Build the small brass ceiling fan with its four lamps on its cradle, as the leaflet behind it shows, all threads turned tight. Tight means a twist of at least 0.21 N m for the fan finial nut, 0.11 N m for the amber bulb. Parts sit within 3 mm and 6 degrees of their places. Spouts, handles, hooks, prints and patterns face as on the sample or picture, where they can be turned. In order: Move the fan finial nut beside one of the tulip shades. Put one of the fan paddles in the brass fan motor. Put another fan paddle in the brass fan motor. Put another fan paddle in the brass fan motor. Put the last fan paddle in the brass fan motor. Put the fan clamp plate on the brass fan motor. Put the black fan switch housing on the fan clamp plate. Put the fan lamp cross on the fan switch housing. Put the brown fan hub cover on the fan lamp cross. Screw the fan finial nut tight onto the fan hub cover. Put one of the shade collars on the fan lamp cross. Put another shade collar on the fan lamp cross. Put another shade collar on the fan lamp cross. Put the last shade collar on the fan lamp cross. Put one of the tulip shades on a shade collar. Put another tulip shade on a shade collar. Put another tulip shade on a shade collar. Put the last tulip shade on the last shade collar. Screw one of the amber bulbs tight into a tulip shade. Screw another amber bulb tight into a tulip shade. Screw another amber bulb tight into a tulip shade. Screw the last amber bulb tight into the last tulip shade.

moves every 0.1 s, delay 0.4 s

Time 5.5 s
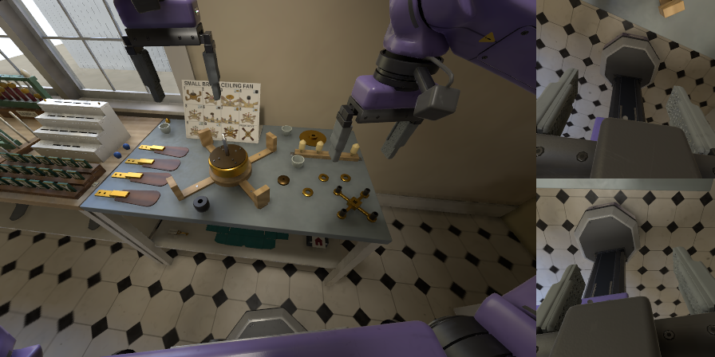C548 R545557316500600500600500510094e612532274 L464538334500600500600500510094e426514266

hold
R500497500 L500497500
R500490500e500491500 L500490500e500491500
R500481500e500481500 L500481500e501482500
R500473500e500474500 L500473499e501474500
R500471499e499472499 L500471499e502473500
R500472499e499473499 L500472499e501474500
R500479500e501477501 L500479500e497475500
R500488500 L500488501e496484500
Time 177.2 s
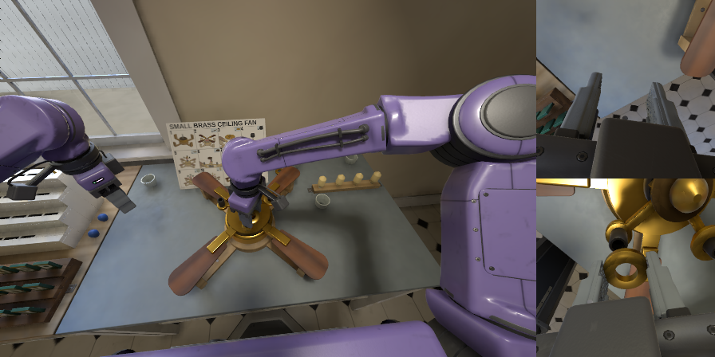C548 R490613314501600500540500592042e568531299 L412594313500600500578500437049e371560242

hold
R499502501
R498505501
R498508502
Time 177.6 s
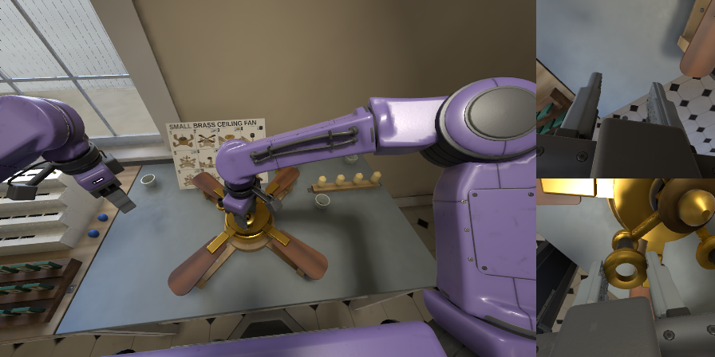C548 R487614313500600500540500592042e565532300 L412594313500600500578500437049e371560242

R497511502
R498514501
R499517500
R500518500
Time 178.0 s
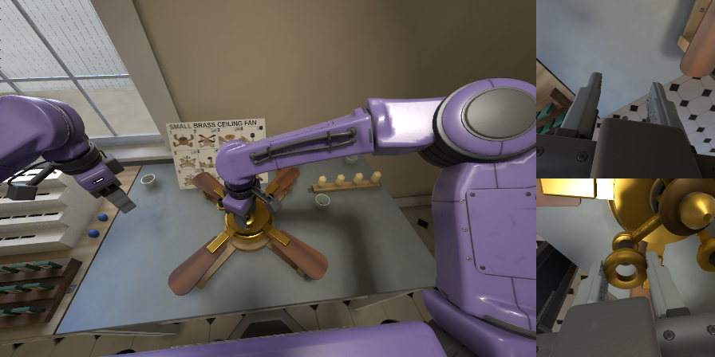C548 R486615314500600500540500592042e565532300 L412594313500600500578500437049e371560242

R500517500
R500513500
R500508500
hold
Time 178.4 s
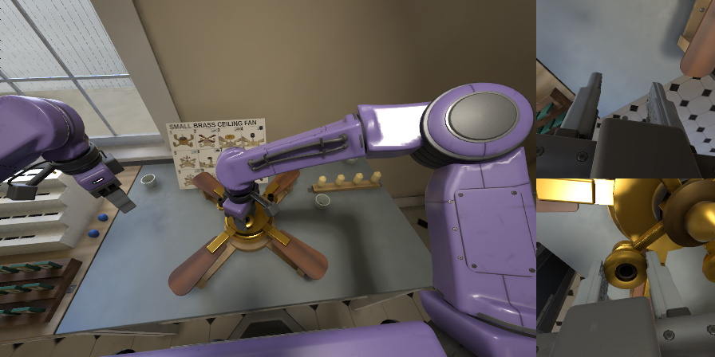C548 R486620314500600500540500592042e563534301 L412594313500600500578500437049e371560242

hold
R501501500500500500525 L494507503
L486516507500500500533
L474531514
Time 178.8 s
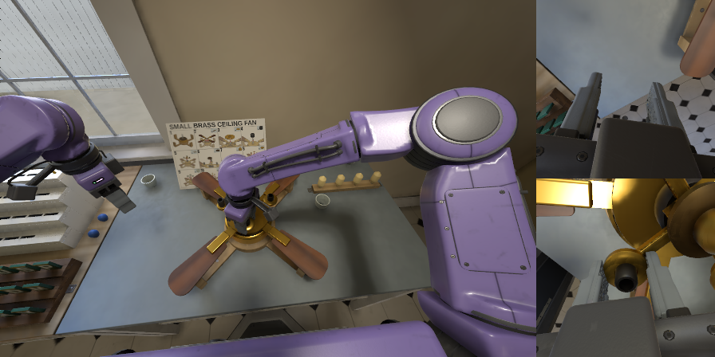C548 R485624314500600500540500592042e562535303 L412594313500600500578500437049e371560242

R500499500 L464543519
R500493500e502500500 L456552523
R500485501e504497498 L452556525
R503474504e508493495 L451557525
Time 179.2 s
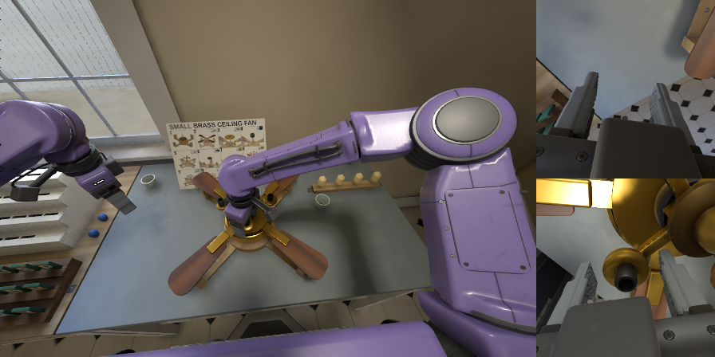C548 R486624314500600500540500592067e562536303 L409597314500600500578500437072e370561242

R508468509e512490493 L451558525
R518470523e520495495 L452557525
R529479537e526502499 L452557525
R539490550e530510503 L453556525
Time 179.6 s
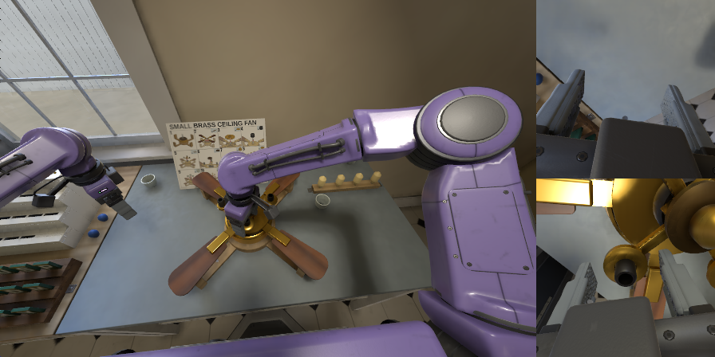C548 R486621314500600500540500592067e563535302 L394615322500600499578500437082e370566242

R545497557e529514505 L455553524
R546501559e526517506 L464542520
R546505558e522518506 L474530514
R542516553e517522508 L486516508
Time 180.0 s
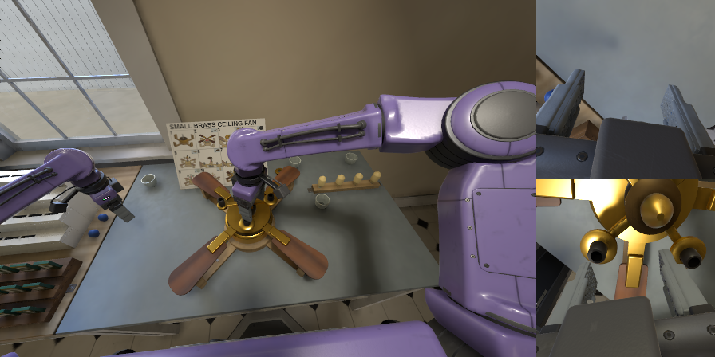C548 R492612323500600500540500592067e569533301 L377635330500600499578499437082e370569247

R537529546e512525510
R529545537e507529512
R523553529e503531513
R516549520e501527511
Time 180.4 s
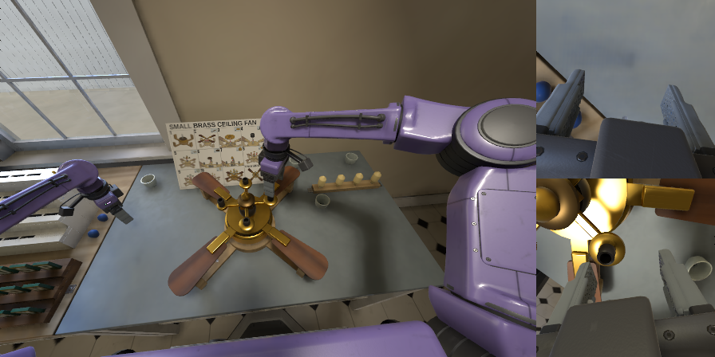C548 R508612344500600499540501592067e579539303 L365650336500600499578499437082e373572255

R510536513
R504520507
hold
hold
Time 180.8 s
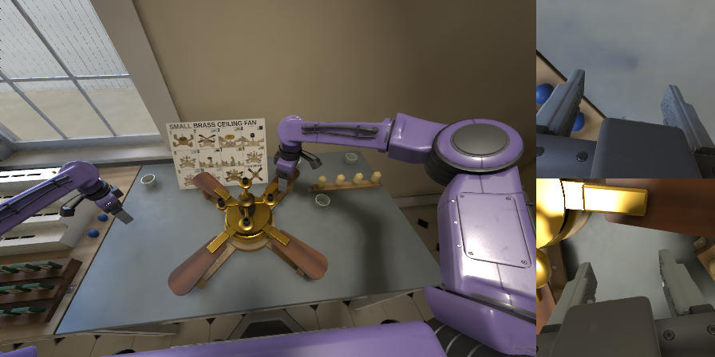C548 R518627357500600499540501592067e582549307 L364651337500600500578500437082e373572257

hold
hold
hold
B503500500
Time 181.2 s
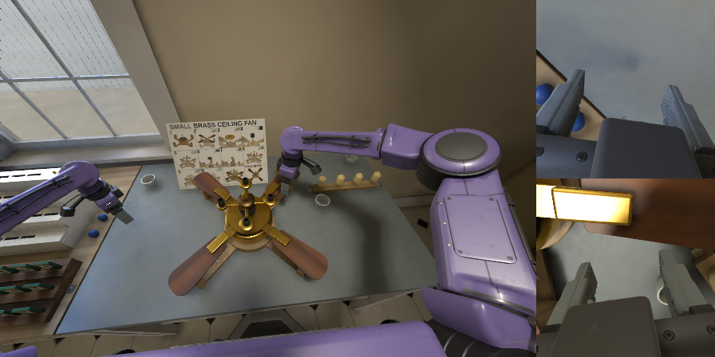C548 R520635360500600500540500592067e582554309 L364651337500600500578500437082e373572257

B513500500
B528500500
L499502503500499500500 B543500500
B554500500
B562500500
B565500500
